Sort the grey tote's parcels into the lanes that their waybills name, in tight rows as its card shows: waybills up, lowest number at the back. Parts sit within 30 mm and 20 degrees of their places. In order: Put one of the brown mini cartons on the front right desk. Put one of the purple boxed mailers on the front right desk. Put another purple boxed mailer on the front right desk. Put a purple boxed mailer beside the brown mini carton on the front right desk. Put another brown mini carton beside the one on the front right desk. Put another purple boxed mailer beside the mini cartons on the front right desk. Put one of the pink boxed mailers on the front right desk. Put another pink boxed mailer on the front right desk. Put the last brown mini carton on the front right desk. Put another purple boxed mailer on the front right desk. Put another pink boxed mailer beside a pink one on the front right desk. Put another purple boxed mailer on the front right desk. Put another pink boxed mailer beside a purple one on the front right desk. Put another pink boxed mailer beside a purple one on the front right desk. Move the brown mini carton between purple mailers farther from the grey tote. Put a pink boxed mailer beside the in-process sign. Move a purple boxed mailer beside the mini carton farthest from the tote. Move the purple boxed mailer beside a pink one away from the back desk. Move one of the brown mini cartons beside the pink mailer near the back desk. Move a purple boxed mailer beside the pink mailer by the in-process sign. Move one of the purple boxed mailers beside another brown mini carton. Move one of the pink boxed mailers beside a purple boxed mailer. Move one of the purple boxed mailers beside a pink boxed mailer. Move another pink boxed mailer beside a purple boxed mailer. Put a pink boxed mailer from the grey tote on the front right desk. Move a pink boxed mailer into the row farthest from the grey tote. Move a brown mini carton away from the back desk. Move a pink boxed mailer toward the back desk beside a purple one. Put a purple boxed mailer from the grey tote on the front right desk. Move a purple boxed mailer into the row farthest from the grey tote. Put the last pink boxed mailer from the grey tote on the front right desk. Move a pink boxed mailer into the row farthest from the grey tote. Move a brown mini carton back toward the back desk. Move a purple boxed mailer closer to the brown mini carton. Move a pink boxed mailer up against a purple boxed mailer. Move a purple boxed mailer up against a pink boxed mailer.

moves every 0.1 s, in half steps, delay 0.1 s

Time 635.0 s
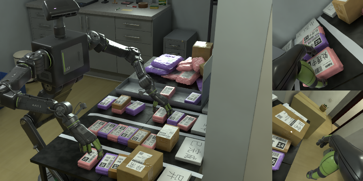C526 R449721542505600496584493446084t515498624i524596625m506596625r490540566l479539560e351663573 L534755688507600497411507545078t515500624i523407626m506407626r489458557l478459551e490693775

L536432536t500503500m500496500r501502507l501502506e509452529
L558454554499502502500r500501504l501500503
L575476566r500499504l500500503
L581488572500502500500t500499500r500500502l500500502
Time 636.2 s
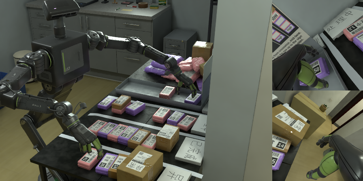C526 R449721542505600496584493446084t515498624i524596625m506596625r490540566l479539560e351663573 L581746728506600496412507547084t515502624i523404626m506403626r490460566l479460559e493682779

L550514545
L527506526
L507500511
hold
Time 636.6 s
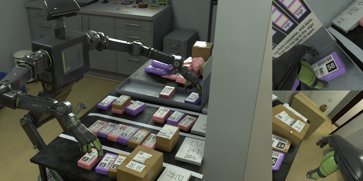C526 R449721542505600496584493446084t515498624i524596625m506596625r490540566l479539560e351663573 L588748734506600496412507548084t515502624i523404626m506403626r490460566l479460559e495684774

hold
hold
L498498499
L499506497499504497500
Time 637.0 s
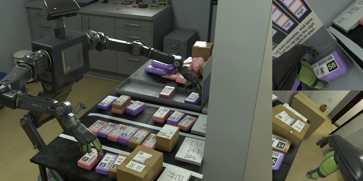C526 R449721542505600496584493446084t515498624i524596625m506596625r490540566l479539560e351663573 L588749735507600496413508548084t515502624i523404626m506403626r490460566l479460559e495684774

L501524496495508490500
L503542497493508489500
L500556500
L497548501
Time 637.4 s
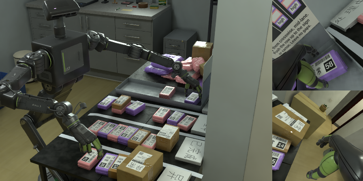C526 R449721542505600496584493446084t515498624i524596625m506596625r490540566l479539560e351663573 L589759734511599492415514551084t515502624i523404626m506403626r490460566l479460559e494690770

L497522501
hold
L497496501
hold
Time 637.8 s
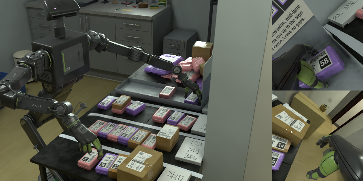C526 R449721542505600496584493446084t515498624i524596625m506596625r490540566l479539560e351663573 L589760734512599492415514551084t515502624i523404626m506403626r490460566l479460559e494692768

Lt500495500i500504500m500505500
hold
Lt500495500i500504500
Lt500496500i500504500m501505500
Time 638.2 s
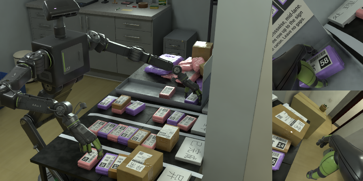C526 R449721542505600496584493446084t515498624i524596625m506596625r490540566l479539560e351663573 L589760734511599493415514551075t515498624i523408626m506408626r490460566l479460559e494692768

Lt500496500i500504500
Lt500496500i500504500m500505500
Lt500496500i500504500m500505500
Lt500499500i501500500m500501500
Lt500487500i500505500m500505499r500500498l500500499
Lt501473498i499511500m500511498r500500497l500500497
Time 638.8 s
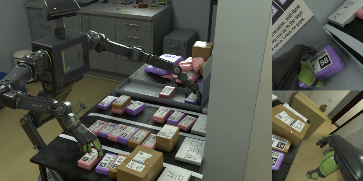C526 R449721542505600496584493446084t515498624i524596625m506596625r490540566l479539560e351663573 L589760734511599493415514551068t515495624i524412625m507412626r490460566l479460559e494692768

Lt502465495i499516499m499516497
Li499516499r500500497
Lt502466494i499518499m499518497r500500497l501499498
Lm500518497l501499498
L500480500r500500497l501499498e504482508
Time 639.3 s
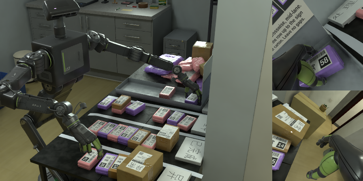C526 R449721542505600496584493446084t515498624i524596625m506596625r490540566l479539560e351663573 L589760734511599493415514551065t515492625i524413625m506413625r490460561l479460555e494692768

L500452500l500500498e502470524
L490424499r500499497l500500498e496460547
L473410493e489450564
L448424484r500499498l500499498
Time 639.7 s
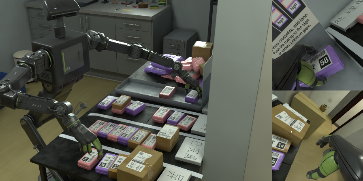C526 R449721542505600496584493446084t515498624i524596625m506596625r490540566l479539560e351663573 L587747733512599493415514551064t515492625i524413625m507413625r490459558l479459553e493683778

L421456473500498500500
L400482465500496500500
L392488463t503466494r499499499
L392490463497498501500
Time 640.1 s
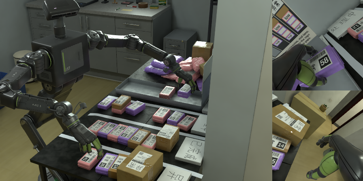C526 R449721542505600496584493446084t515498624i524596625m506596625r490540566l479539560e351663573 L567741727513599494414514549064t515492625i524413625m507413625r490459557l478458551e486675792

L394492463497496501500
L394494463
L394496463499498502500
L394498463499498502500
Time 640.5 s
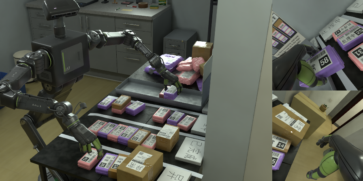C526 R449721542505600496584493446084t515498624i524596625m506596625r490540566l479539560e351663573 L545740719513599493413514547064t515492625i524413625m507413625r490458556l478458551e481672798

L393502465499496502500
L395506466
L395508466500498500500
L393508465500496500500
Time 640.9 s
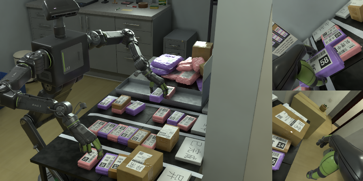C526 R449721542505600496584493446084t515498624i524596625m506596625r490540566l479539560e351663573 L522741712513599493412515545064t515492625i524413625m507413625r490458556l478458551e480674799

L393508465
L407512470499498502500e508542475
L428520477501498503500
L455518484
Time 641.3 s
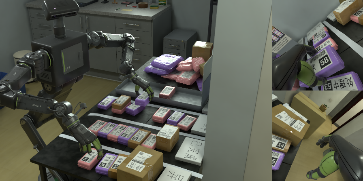C526 R449721542505600496584493446084t515498624i524596625m506596625r490540566l479539560e351663573 L503743705513599493411514543064t515493625i524413625m507413625r490458556l478458551e482683794

L479510495
L496500501500500500500
hold
L499498502
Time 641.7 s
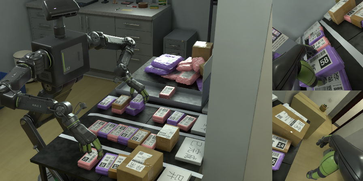C526 R449721542505600496584493446084t515498624i524596625m506596625r490540566l479539560e351663573 L500745704512599494411514543064t515493625i524413625m507413625r490458556l478458551e482685793

L497508501
L497526503
L496536505
L496534505
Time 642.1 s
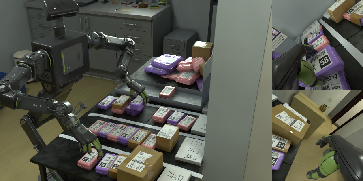C526 R449721542505600496584493446084t515498624i524596625m506596625r490540566l479539560e351663573 L500750704512599494411514543064t515493625i524413625m507413625r490458556l478458551e481687793

L497524503500502500500
L497514503
L497514503500500500500
hold
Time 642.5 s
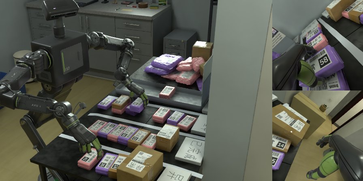C526 R449721542506600496584493446084t515498624i524596625m506596625r490540566l479539560e351663573 L500751704512599494411514543065t515492624i524413625m506413625r490458556l478458551e481688793

hold
L499506504t501483499i499509500m500509499
L499500504t501500500i500501500m500501500
Lt500502500i500498500m500498500
L497496503t500504500i500496500m500496500
